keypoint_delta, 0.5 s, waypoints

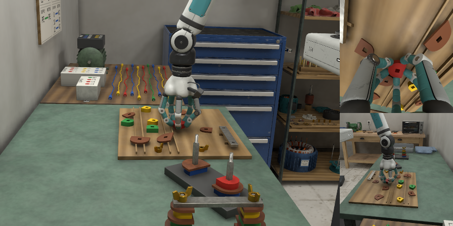R 46 415 1204, 0 100 0, -91 0 41, 37, tips 0 -25 145, 27 -9 146, 15 20 145, -17 24 146, -24 -8 146. Base. Camera 451, 1 31 95, 100 -4 0

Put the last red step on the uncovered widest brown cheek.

R500467500486500506513500493t500507496i484504493m496496498r509485492l513504494 B500500500
